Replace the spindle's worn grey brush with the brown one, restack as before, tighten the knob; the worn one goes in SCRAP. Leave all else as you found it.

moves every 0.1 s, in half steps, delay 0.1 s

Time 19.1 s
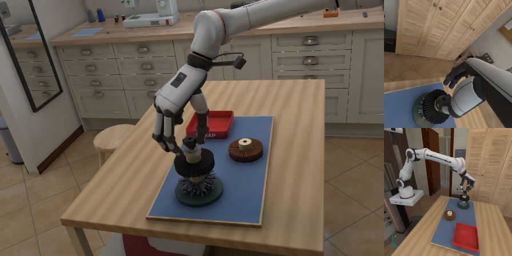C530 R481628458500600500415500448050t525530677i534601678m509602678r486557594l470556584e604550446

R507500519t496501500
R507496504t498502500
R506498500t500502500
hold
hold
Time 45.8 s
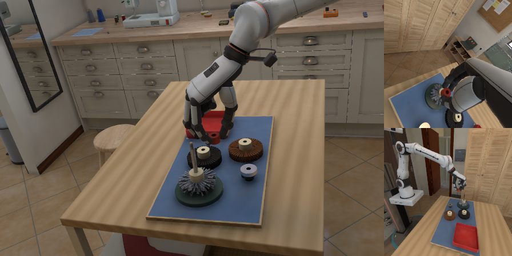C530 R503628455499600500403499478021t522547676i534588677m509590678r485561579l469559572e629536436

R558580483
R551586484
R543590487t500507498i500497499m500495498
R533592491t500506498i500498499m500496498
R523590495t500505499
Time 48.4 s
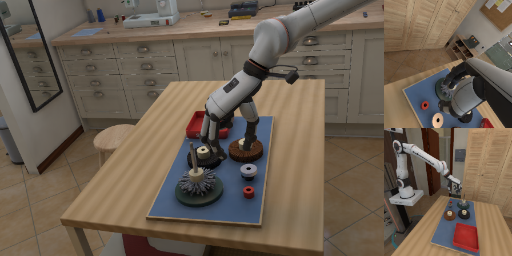C530 R507630454500600500403500478047t521532677i534600678m509601678r486558594l469556584e630536436

R417442526
R419462525
R427482522
R450504514
R476516506
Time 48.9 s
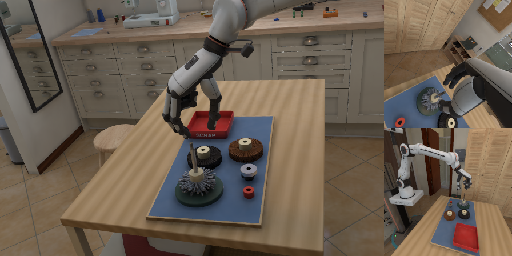C530 R486620460501600500403501477047t521532677i534600678m509601678r486557594l470555584e613543442

R493518501
hold
hold
hold
hold
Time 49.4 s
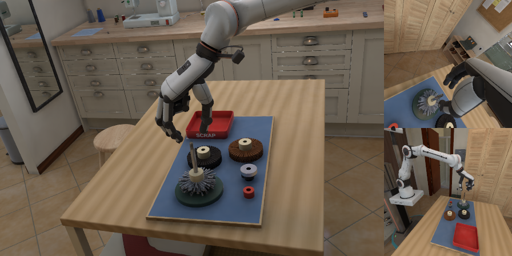C530 R484623461500600500403500478047t521532677i534600678m509601678r486557594l470555584e612544442

hold
hold
R501500501
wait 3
R503510500
R503526500
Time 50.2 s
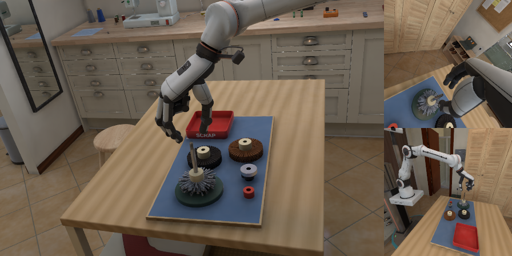C530 R484623461500600500403500478047t521532677i534600678m509601678r486557594l470555584e612544442

R503550500
R503564500
R504578499
R503582500
R503580500
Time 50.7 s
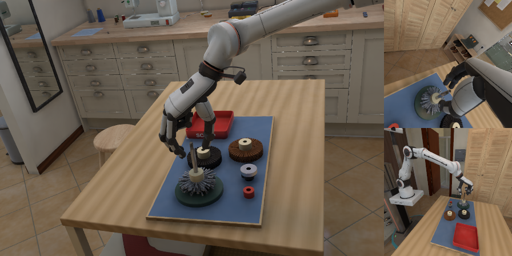C530 R484640461500600500403500478047t521532677i534600678m509601678r486557594l470555584e608546443

R503572500t500503500i500499500m500497500
R504552499i499500500m500499500
R503532500t500507499i500498500m500497499r500500497l500500498
R501514499t500503500i500497500m500496500r501500500l501500500
Rt500508500i500491500m500491500r500500501l500500501
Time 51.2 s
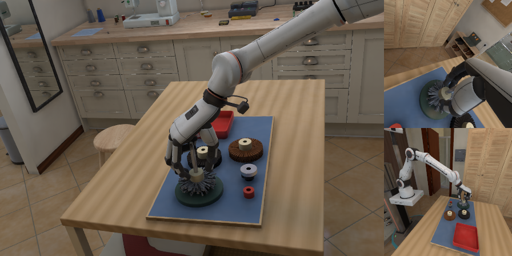C530 R484655461500600500403500478040t521537676i533599678m509598677r486557593l470555583e605549444

R503498500t500508501i500490501m500501501
R503498500t500499500i500501500m500500499
Rt500503498i500502499m500497498r500500498l501500498
Rt501508497i499499498m500492498r500500496l501501496
R503496500t501506498i499499499m500495499r500500496
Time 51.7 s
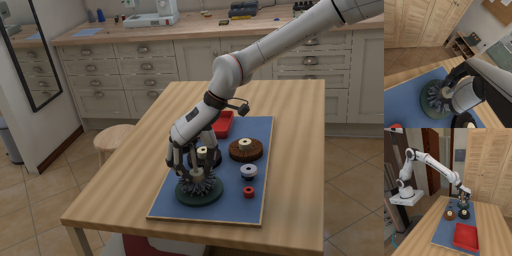C530 R484655461500600500403500478034t521540676i534595678m509596677r486557593l470555584e605549444

R503482500t500503499i500499500r500500496l501501496
R503466500t500505499i500499500r500500496l501501497
R503440500t500506499i500497500m500495499r500500496l501501497
R503420500500502500500t500507499r500501496l500501497
R500402500t500508498m500494498r500501496l500501497
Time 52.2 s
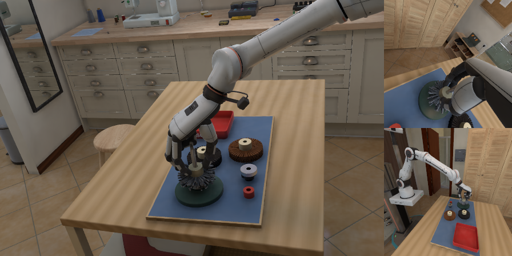C530 R484646461500600500403500478032t522541676i534594678m509596678r486557587l470557578e609546443

R500394500500502500500t500507498r500501496l500501497
R501390501t500508498m500493498r500501496l500501497
R503392500500502497500t500510498i499496499l500501497
R501402501500504497500t500511498m500492498r499501497
R501412507t500511497r499502498
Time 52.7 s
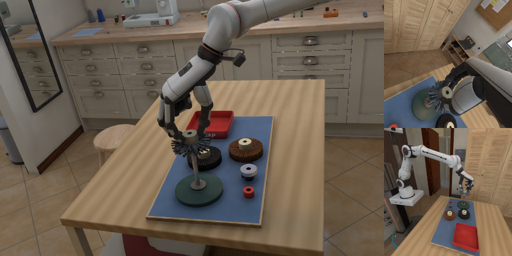C530 R484619461500600500402500480032t522542676i533594678m509595678r486558581l469559573e613543441

R505436528t500513497i500494499m500491497
R508460553r500502499
R515486580500502500500
R517502597
R518516604499502501500
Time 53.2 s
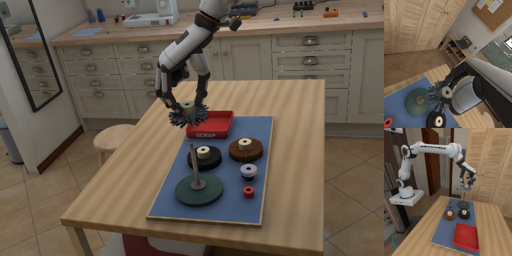C530 R486607474500600501402500482031t522542676i534593678m509595678r486561579l469559572e612545447

R517524602500502500500
R517534602500504500500
R517536600500504500500
R517538597
R516542595500502500500
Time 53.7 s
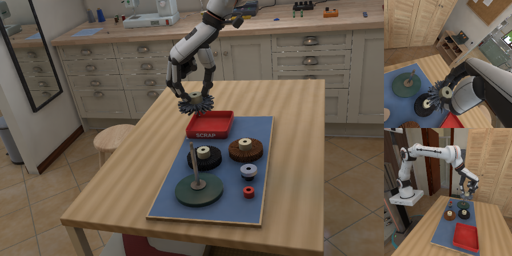C530 R490615502500600500401500484031t522542676i534593678m509595678r486561579l469559572e608552459

R516546595
R517548594503504500500
R516550590
R515556588
R513560584500502500500
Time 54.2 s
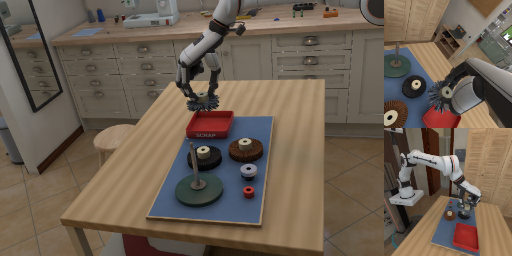C530 R493629527500600500401500486031t522542676i534593678m509595678r486561579l469559572e604564472

R515564580500504500500
R512566565
R510564551
R506550530
R503534509
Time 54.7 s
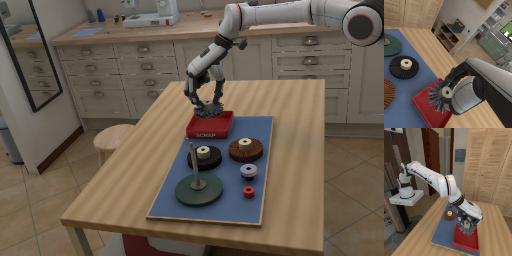C530 R496646546501600499401501487031t522542676i534593678m509595678r486561579l469559572e601577483

R501514499
hold
hold
hold
hold
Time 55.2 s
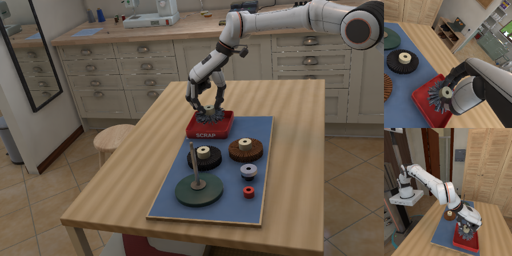C530 R496650547500600500401500487031t522542676i534593678m509595678r486561579l469559572e601577483

hold
R502496496
hold
R502496496
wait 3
R497498503
